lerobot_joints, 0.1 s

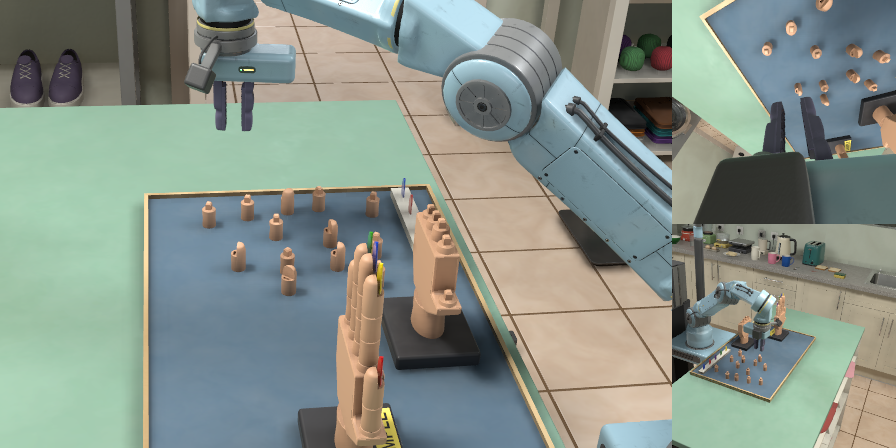R joints 26 47 -16 37 -29 120 22, 609 -328 169, 0 1 -100, -99 14 0, 17. Torso joints 407. Camera 676 782 688, -15 -85 -51, -99 15 5
{"j1.pos": 26.0, "j2.pos": 47.4, "j3.pos": -16.0, "j4.pos": 36.9, "j5.pos": -28.6, "j6.pos": 120.0, "j7.pos": 21.7, "grip.pos": 24, "t1.pos": 406.6}

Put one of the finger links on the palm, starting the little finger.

{"j1.pos": 27.9, "j2.pos": 53.9, "j3.pos": -16.0, "j4.pos": 27.9, "j5.pos": -29.2, "j6.pos": 123.2, "j7.pos": 20.7, "grip.pos": 24, "t1.pos": 406.6}
